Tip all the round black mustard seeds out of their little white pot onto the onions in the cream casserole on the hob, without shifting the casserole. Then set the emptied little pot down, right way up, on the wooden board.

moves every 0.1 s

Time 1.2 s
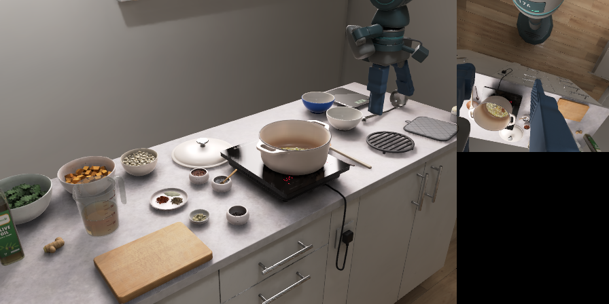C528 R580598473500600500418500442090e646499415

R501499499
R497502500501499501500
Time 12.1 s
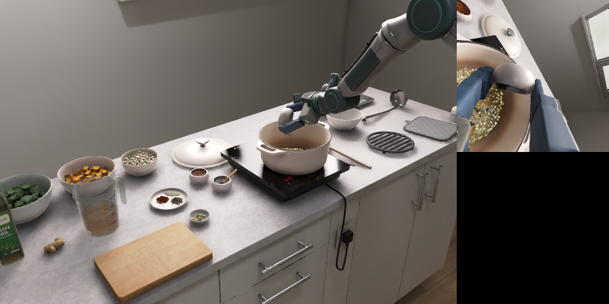C528 R548643590455544577543435563067e610547483

R508499498498508516500
R508499498499507516500
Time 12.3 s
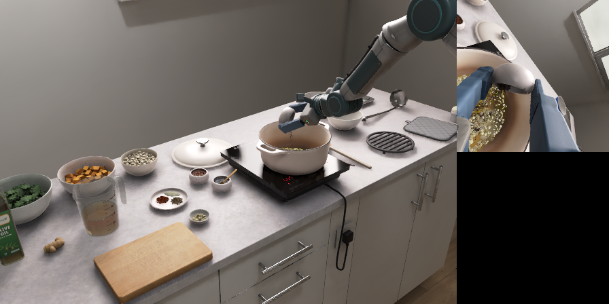C528 R550643590454540579556444561067e611548483

R508497498501506516500
R508496497503505516500
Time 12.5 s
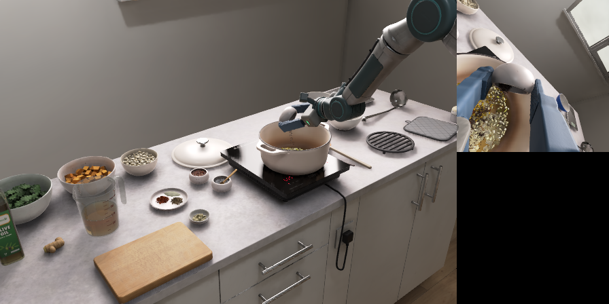C528 R552643590454535581565451558067e611548484

R507495497505504516500
R506494496506504515500
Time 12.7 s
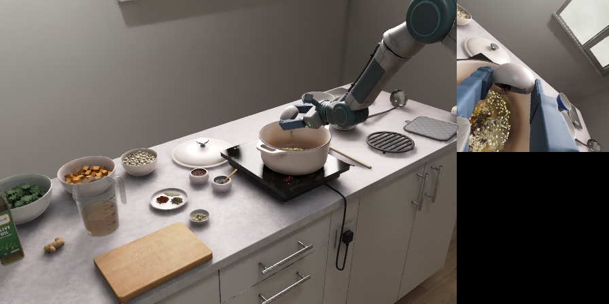C528 R553643590453527584572457555067e611550485

R505495496506503513500
R504496496507502511500
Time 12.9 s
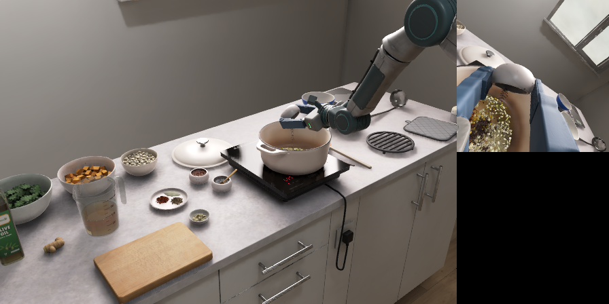C528 R554642589452519586577462551067e611552486

R503497497507501508500
R502498498506500505500
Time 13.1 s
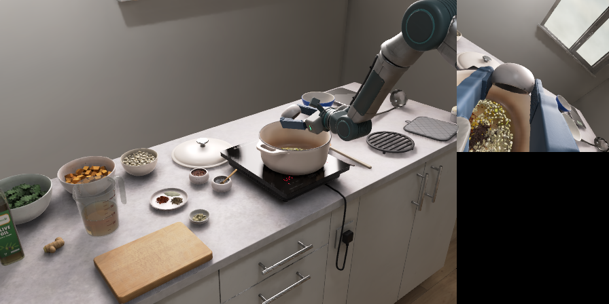C528 R555642589452512587580465549067e610554487

R501497498
R501498498501500501500
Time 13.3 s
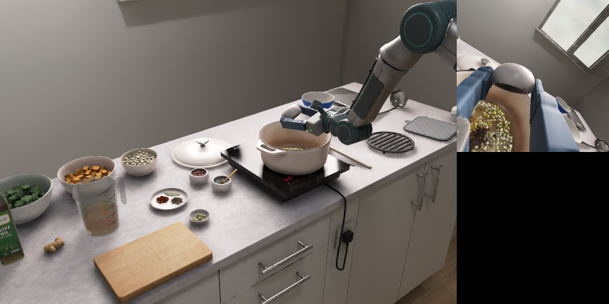C528 R555641589452509587580465548067e610556488

hold
hold
